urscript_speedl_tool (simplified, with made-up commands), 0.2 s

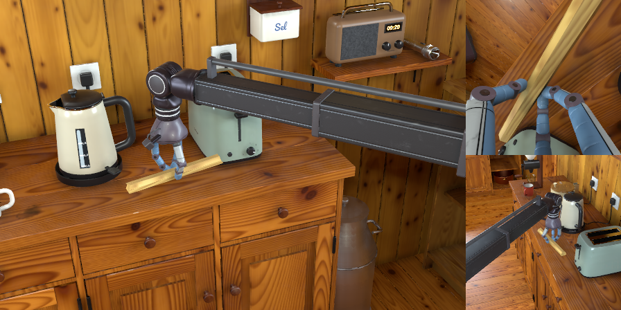R -174 790 1361, -2 100 3, -53 -3 85, 14, tips 0 -36 146, 5 2 146, -4 1 146. Camera 857, -1 48 87, 100 2 0

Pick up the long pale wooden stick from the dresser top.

speedl(in_tool([-0.028, -0.006, -0.007, -0.33, 0.18, 0.19]), a=5)
rq_move(196)
set_thumb([0.000, 0.000, 0.000])
set_index([0.000, 0.000, 0.000])
set_middle([0.000, 0.000, 0.000])
